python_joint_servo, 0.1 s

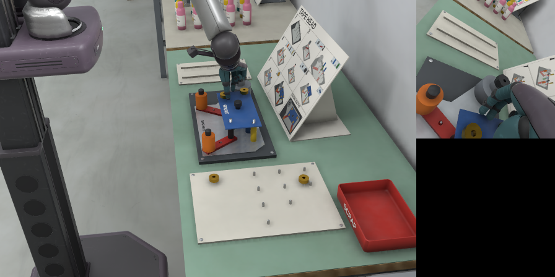R joints -27 72 -27 96 -74 -54 33, 510 149 91, 1 -1 -100, 32 95 0, 38, tips 12 21 124, 23 74 126, 6 73 126, -10 41 66, -21 39 59. Torso joints 907. Base. Camera 330 -1174 845, 7 82 -57, 99 -11 -3
arm.servo_j([-0.467, 1.253, -0.471, 1.676, -1.287, -0.940, 0.574])
arm.gripper.move(0.038)
arm.move_thumb(0.012, 0.021, 0.124)
arm.move_index(0.023, 0.074, 0.126)
arm.move_middle(0.006, 0.073, 0.126)
arm.move_ring(-0.010, 0.041, 0.066)
arm.move_little(-0.021, 0.039, 0.059)
torso.move(0.907)
base.move(0.000, 0.000, 0.000)

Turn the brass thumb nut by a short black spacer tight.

arm.servo_j([-0.500, 1.231, -0.447, 1.747, -1.231, -0.922, 0.519])
arm.move_thumb(0.016, 0.020, 0.125)
arm.move_ring(-0.010, 0.041, 0.065)
